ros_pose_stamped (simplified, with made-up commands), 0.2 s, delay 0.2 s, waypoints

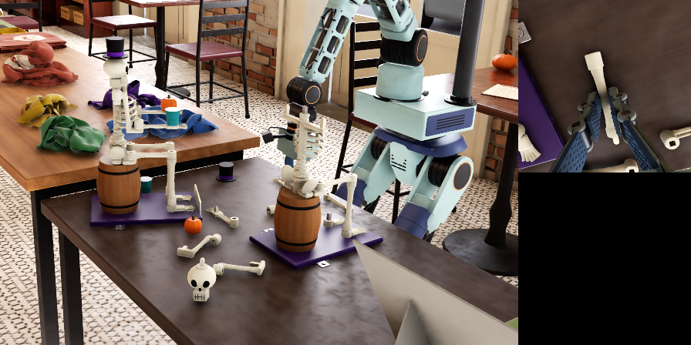R 489 97 26, 8 0 -100, -7 -100 -1, 14. Base. Camera 1569 1392 741, -56 -75 -36, -81 59 4
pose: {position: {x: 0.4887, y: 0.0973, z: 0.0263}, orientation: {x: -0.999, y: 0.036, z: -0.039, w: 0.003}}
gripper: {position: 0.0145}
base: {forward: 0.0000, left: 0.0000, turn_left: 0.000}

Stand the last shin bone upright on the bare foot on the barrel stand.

pose: {position: {x: 0.4887, y: 0.0973, z: 0.0413}, orientation: {x: -0.999, y: 0.036, z: -0.038, w: -0.001}}
base: {forward: 0.0004, left: 0.0002, turn_left: 0.000}
